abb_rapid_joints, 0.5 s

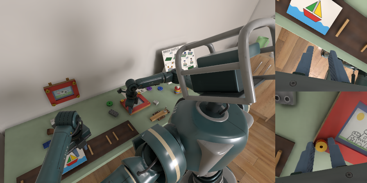R joints 83 7 -92 83 -96 87 -146, 451 38 40, 1 0 -100, 67 -75 1, 27. L joints 114 97 -105 127 -86 99 -131, 298 404 132, -1 0 -100, 31 -95 -1, 31. Torso joints 270. Base. Camera -73 397 726, 61 -47 -64, -58 -81 5
T_ROB_R: MoveAbsJ [83.4,7.0,-91.9,82.7,-96.5,86.6,-145.7], vmax, fine, tool0;
T_ROB_R: g_MoveTo 27.3;
T_ROB_L: MoveAbsJ [113.8,96.6,-104.7,127.1,-86.4,99.4,-130.9], vmax, fine, tool0;
T_ROB_L: g_MoveTo 30.5;
Set_torso [269.9];
Set_base [0.0,0.0,0.0];

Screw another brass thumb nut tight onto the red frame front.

T_ROB_R: MoveAbsJ [82.8,7.1,-91.0,82.9,-97.4,87.2,-117.2], vmax, fine, tool0;
T_ROB_R: g_MoveTo 8.7;
Set_base [0.2,-0.1,0.0];
